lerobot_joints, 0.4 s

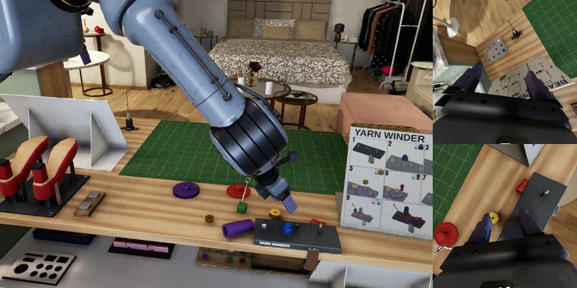R joints -14 50 -20 93 -8 -47 -94, 404 -495 81, 44 -33 -84, -60 -80 1, 60. L joints 14 22 -9 121 20 -103 144, 532 335 410, 51 24 -83, -34 -83 -45, 94. Torso joints 629. Base. Camera -446 -650 661, 83 36 -43, 41 -91 2
{"right_j1.pos": -13.8, "right_j2.pos": 50.4, "right_j3.pos": -20.3, "right_j4.pos": 92.5, "right_j5.pos": -8.2, "right_j6.pos": -47.5, "right_j7.pos": -94.2, "right_grip.pos": 63, "left_j1.pos": 14.1, "left_j2.pos": 22.3, "left_j3.pos": -9.5, "left_j4.pos": 121.0, "left_j5.pos": 20.3, "left_j6.pos": -103.5, "left_j7.pos": 144.4, "left_grip.pos": 100, "t1.pos": 628.9, "forward.pos": 0.0, "left.pos": 0.0, "turn_left.pos": 0.0}

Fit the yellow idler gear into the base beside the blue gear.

{"right_j1.pos": -5.2, "right_j2.pos": 46.4, "right_j3.pos": -27.2, "right_j4.pos": 84.1, "right_j5.pos": -7.2, "right_j6.pos": -41.8, "right_j7.pos": -101.7, "right_grip.pos": 63, "left_j1.pos": 14.1, "left_j2.pos": 22.2, "left_j3.pos": -9.5, "left_j4.pos": 121.0, "left_j5.pos": 20.3, "left_j6.pos": -103.5, "left_j7.pos": 144.3, "left_grip.pos": 100, "t1.pos": 629.0, "forward.pos": 0.0, "left.pos": 0.0, "turn_left.pos": 0.0}
